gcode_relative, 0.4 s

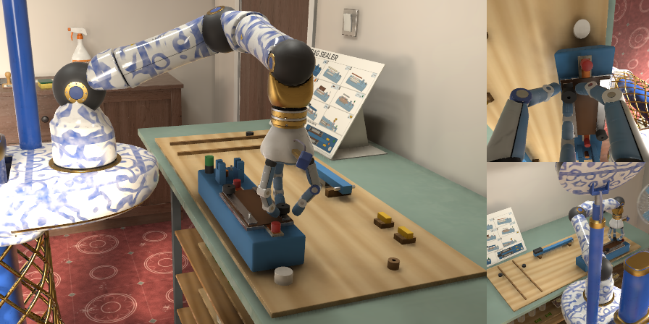R 371 -417 99, 0 0 -100, -80 60 1, 29, tips 0 -22 146, 19 11 146, -20 11 146. Base. Camera 12 -1195 470, 32 89 -32, 94 -33 2

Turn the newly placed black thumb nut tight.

G91 G1 X-0.3 Y0.1 Z1.3 A0.1 B0.0 C48.9 S30.9
M100 (thumb) 0.0 -1.6 0.0
